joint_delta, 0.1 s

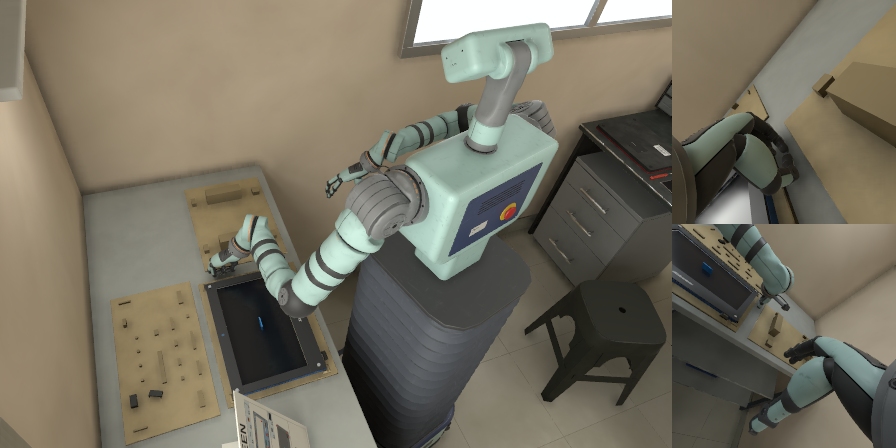R joints 50 32 -73 118 53 -73 59, 327 41 995, 2 3 -100, 53 84 3, 81, tips 13 -10 103, 18 89 104, 3 89 106. L joints 5 29 -15 85 23 -99 122, 384 421 819, 0 -1 -100, -26 -96 1, 0, tips 14 -29 90, 16 -47 91, 5 -37 59. Torso joints 401. Base. Camera -448 761 2005, 51 -45 -73, -59 -80 9

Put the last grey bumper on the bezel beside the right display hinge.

Rt500500500i500500500m501499501 L499500502503501497500500t500497499i500502499m500500499 B500500500
